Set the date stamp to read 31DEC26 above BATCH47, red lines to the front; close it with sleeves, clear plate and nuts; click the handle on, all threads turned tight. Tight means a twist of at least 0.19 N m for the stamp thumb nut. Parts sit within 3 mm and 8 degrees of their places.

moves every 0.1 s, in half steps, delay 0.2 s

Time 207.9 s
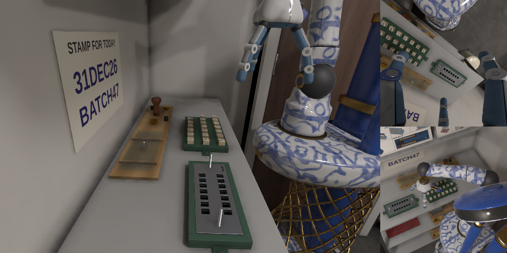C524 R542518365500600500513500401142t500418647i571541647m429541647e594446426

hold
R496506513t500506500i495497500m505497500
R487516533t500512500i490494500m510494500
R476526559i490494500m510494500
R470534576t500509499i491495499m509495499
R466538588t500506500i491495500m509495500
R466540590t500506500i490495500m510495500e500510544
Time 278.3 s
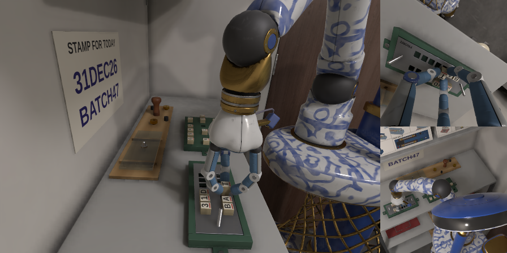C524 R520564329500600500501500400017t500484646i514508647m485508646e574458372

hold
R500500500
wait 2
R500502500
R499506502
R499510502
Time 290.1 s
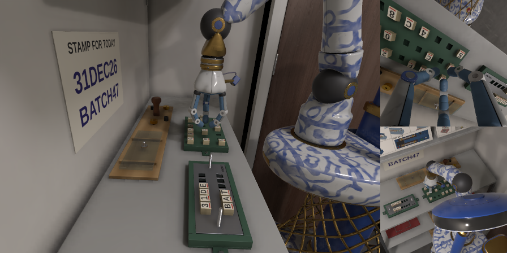C524 R515559392500600499501499400019t500482645i514509645m485509645e582450396

R501526511
R499516502
R500506500502500501500
hold
hold
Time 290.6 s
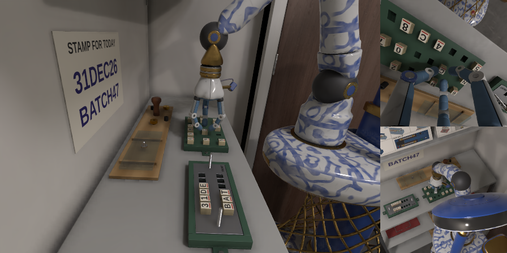C524 R515565399500600499501499400023t500480647i517510646m483510647e578451397

R500510500
R500520500
R500520500
R500514500
hold
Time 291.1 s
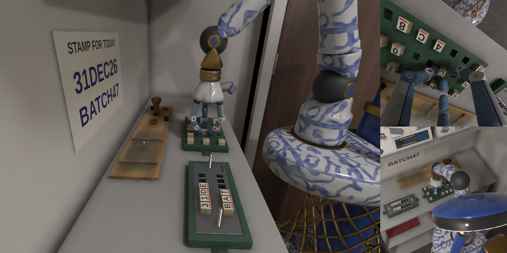C524 R515568399500600500501500400023t500480647i517510646m483510647e577451396

hold
Rt500503500i498499500m503499500
Rt500505500i496498500m505498500
hold
Rt500501500i496497500m505497500
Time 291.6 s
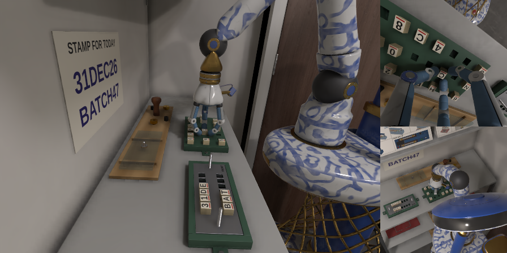C524 R515569399500600500501500400020t500482647i516509646m485509647e576452396

Rt500502499i498498499m503498499
Rt500504498i496497497m505497497
Rm504498497
R500496500i496498498
R500490500
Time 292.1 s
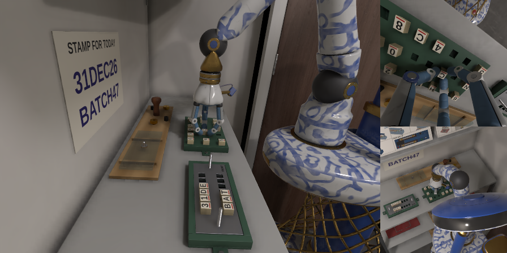C524 R515569399500600500501500400017t500483647i515508646m487508647e576452396

R500480500
R501472498
R503454492
R503440480
R505444449
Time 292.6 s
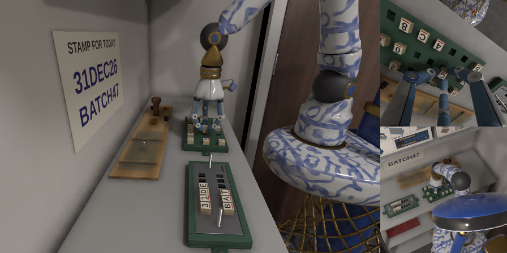C524 R515564399500600500501500400017t500483647i515509646m487508646e578451397

R505460415
R506478394
R507492391
R509500391
R510502389
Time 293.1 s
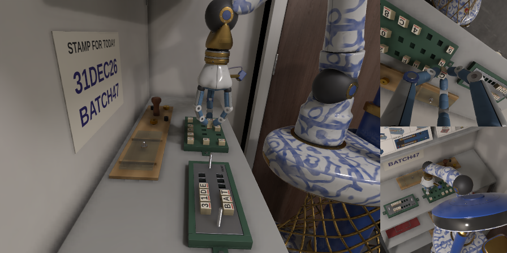C524 R517553380500600501501501400017t500483647i515509646m487508646e585449395

R508500389
R507500391
R509502391
R509508393
R507526405m503497498
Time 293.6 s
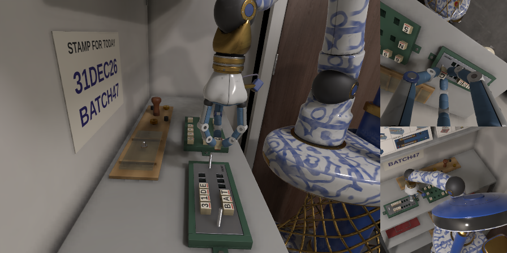C524 R519553351500600501501501400017t500483647i515509646m487508646e582451387

R507544424e479524451
R504546457
R501538485
R500524500
R499512502
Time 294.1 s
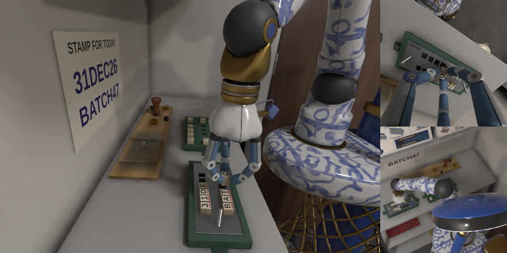C524 R520563332500600501501501400017t500483647i514509646m486508646e575457374

hold
hold
hold
R500502500
R500506500
R500510500
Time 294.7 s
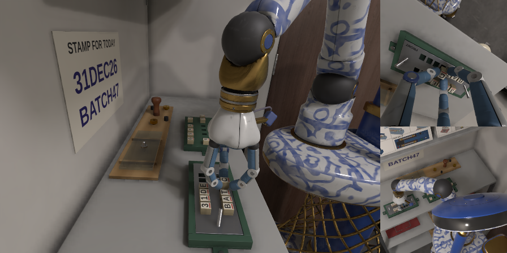C524 R520564332500600500501500400017t500483647i514509646m486508646e575457374

R499510502
R499506502
R500502500
hold
hold
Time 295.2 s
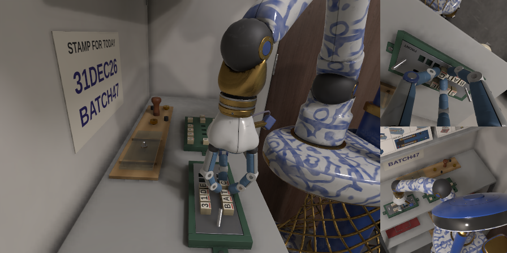C524 R520567333500600500501500400017t500483647i514509646m486508646e574458373

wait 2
Rt500502499i498498499m501499499
Rt500499500i499500500m501500500
Ri501501500m499500500
Rt500498500i502501500m499501500
Rt500498500i502501500m498501500
Rt500497500i503502500m497502500
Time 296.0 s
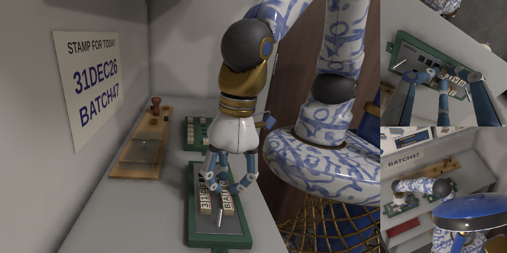C524 R520567333500600500501500400019t500482647i515509647m485508647e574458373

Rt500494500i505503500m494504500
hold
Ri504502500
Ri502501500m498501500
R501486504
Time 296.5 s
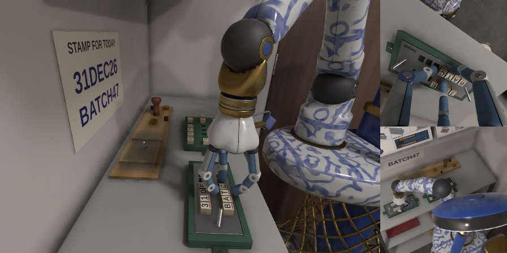C524 R520567332500600500501500400031t500476647i520512646m480512646e574458373

R501460509
R504450533t500505500i496497500m504498500
R506462571
R506478601t500501500i499499500m501500500
R509490611t500504498i495497498m505497498
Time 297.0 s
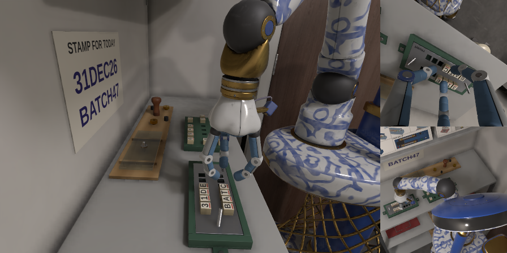C524 R521559337500600500501500400030t500477647i520512647m480512647e577455377

R509498613t500501500i499500500m501499500
R509500613t500504499i496498499m504497499
R509500613
R509500613t500499501i500500501m499500501
R509500613t500498501
